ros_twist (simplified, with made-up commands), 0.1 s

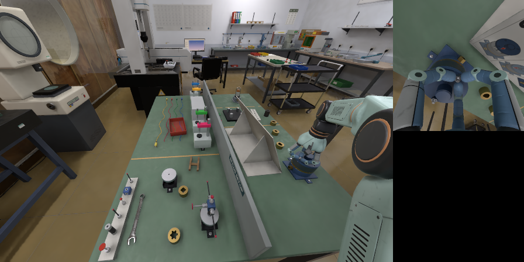R 457 -289 87, 0 0 -100, 97 24 0, 13, tips 0 -14 132, 11 7 132, -13 7 133. Base. Camera 68 207 571, 79 -3 -62, -3 -100 0

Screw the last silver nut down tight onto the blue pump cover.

twist: {linear: {x: 0.000, y: 0.000, z: 0.000}, angular: {x: 0.00, y: 0.00, z: 0.00}}
gripper: {position: 0.021}
thumb: {thumb_x: 0.000, thumb_y: 0.000, thumb_z: 0.000}
index: {index_x: 0.000, index_y: 0.000, index_z: 0.000}
middle: {middle_x: 0.000, middle_y: 0.000, middle_z: 0.000}
cmd_vel: {linear: {x: 0.000, y: 0.000}, angular: {z: 0.00}}
